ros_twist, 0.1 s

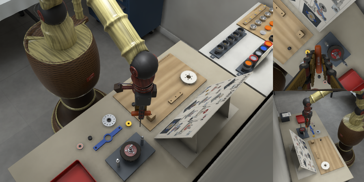R 655 -134 230, 0 -1 -100, 65 -76 1, 14. Base. Camera 908 -507 1039, -34 45 -83, 79 61 1

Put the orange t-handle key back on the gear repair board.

twist: {linear: {x: -0.026, y: 0.207, z: -0.057}, angular: {x: 0.01, y: -0.01, z: -1.59}}
gripper: {position: 0.000}
cmd_vel: {linear: {x: 0.000, y: 0.000}, angular: {z: 0.00}}
